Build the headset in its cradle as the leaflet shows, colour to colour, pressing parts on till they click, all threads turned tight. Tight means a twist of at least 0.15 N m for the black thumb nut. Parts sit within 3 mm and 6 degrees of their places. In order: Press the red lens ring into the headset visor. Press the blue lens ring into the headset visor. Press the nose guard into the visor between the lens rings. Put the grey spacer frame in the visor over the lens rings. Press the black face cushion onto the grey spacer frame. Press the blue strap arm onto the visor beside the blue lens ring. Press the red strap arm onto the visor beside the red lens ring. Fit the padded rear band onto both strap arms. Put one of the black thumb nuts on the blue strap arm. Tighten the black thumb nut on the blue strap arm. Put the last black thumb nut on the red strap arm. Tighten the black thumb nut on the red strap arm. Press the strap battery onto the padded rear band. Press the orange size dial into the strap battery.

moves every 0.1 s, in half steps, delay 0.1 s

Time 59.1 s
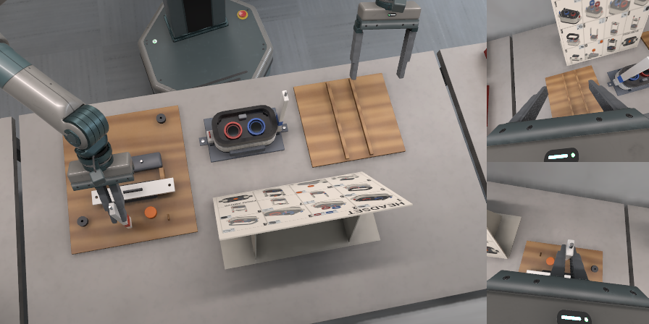C572 R436769299510584447402500482011e365700390 L589755383503582443400500495105e632674491

R567398582
R587442607
R600480621
R606506628e542494477
R607516630e557494470
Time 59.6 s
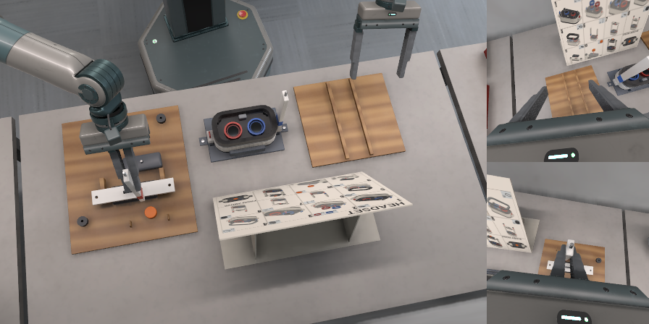C572 R451753317510584447402500482011e368694389 L589755384502582443400500495105e632674491

R608520632
R606522631
R605524629
R599526623e598506461
R588530609
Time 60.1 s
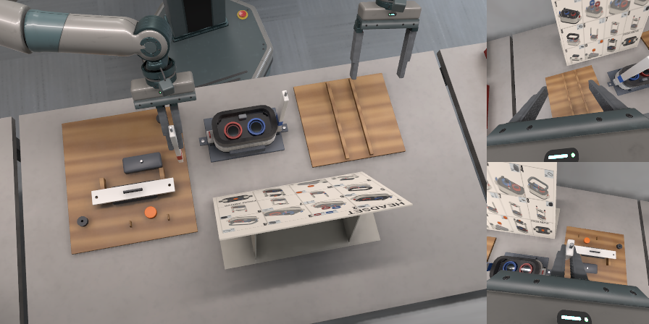C572 R475759346509584447402500482011e384694381 L589755384502582443400500495105e632674491

R574532591
R551538566
R530540541
R513532523
R503516510
